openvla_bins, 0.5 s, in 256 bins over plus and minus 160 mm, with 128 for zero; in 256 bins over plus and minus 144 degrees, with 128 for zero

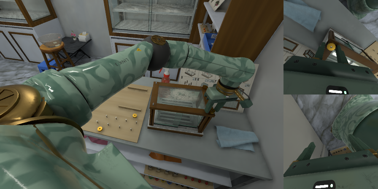R 158 821 417, 1 70 71, -91 -29 30, 110. L 312 66 567, 0 70 71, -99 9 -9, 36. Base. Camera 1518, 0 -71 -71

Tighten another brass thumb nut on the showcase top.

128 128 128 128 128 128 255 128 128 128 128 112 112 40 128 128 128
